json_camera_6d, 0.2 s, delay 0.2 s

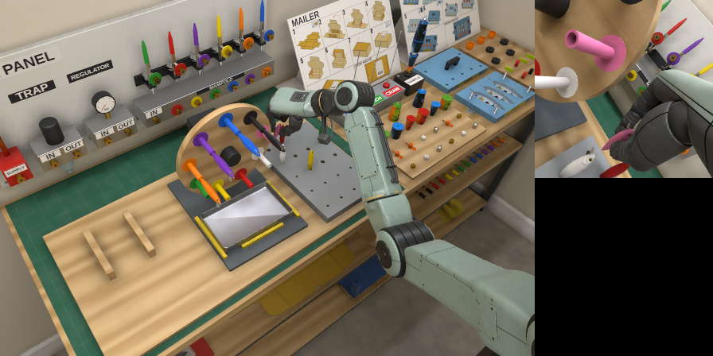R 26 -130 1190, -22 41 89, -87 -50 2, 0, tips 19 40 149, 22 66 151, 8 52 78, -14 49 70. Base. Camera 1732, 3 -67 -74
{"arm": {"position": [0.026, -0.130, 1.190], "rotation": [-0.447, 0.767, -0.461, -0.868, -0.496, 0.016], "gripper": 0.000, "thumb": [0.019, 0.040, 0.149], "index": [0.022, 0.066, 0.151], "middle": [0.008, 0.052, 0.078], "ring": [-0.014, 0.049, 0.070]}, "base": [0.000, 0.000, 0.000]}

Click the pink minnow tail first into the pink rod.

{"arm": {"position": [0.049, -0.120, 1.149], "rotation": [-0.445, 0.862, -0.244, -0.805, -0.504, -0.312], "gripper": 0.000, "thumb": [0.021, 0.051, 0.146], "index": [0.024, 0.055, 0.148], "middle": [0.008, 0.054, 0.076], "ring": [-0.014, 0.052, 0.068]}, "base": [0.000, 0.000, 0.000]}
